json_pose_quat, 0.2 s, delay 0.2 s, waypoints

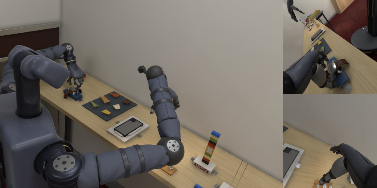R 606 -72 214, 0 0 -100, 100 0 0, 96, tips 15 -12 123, 21 106 124, 4 106 125, -13 107 122, -28 104 102. L 468 486 53, 0 0 -100, -11 99 0, 30, tips 16 -16 107, 16 -78 108, 6 -44 74, -10 -40 66, -22 -39 60. Camera -199 -741 855, 61 62 -49, 76 -62 16
{"right": {"position": [0.606, -0.072, 0.214], "rotation": [0.000, -0.707, -0.707, 0.000], "gripper": 0.096, "thumb": [0.015, -0.012, 0.123], "index": [0.021, 0.106, 0.124], "middle": [0.004, 0.106, 0.125], "ring": [-0.013, 0.107, 0.122], "little": [-0.028, 0.104, 0.102]}, "left": {"position": [0.468, 0.486, 0.053], "rotation": [0.000, 0.053, -0.999, -0.001], "gripper": 0.030, "thumb": [0.016, -0.016, 0.107], "index": [0.016, -0.078, 0.108], "middle": [0.006, -0.044, 0.074], "ring": [-0.010, -0.040, 0.066], "little": [-0.022, -0.039, 0.060]}}

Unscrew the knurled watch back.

{"left": {"position": [0.468, 0.486, 0.042], "rotation": [0.001, 0.054, -0.999, -0.001], "thumb": [0.016, -0.016, 0.106], "ring": [-0.010, -0.041, 0.066], "little": [-0.021, -0.040, 0.059]}}
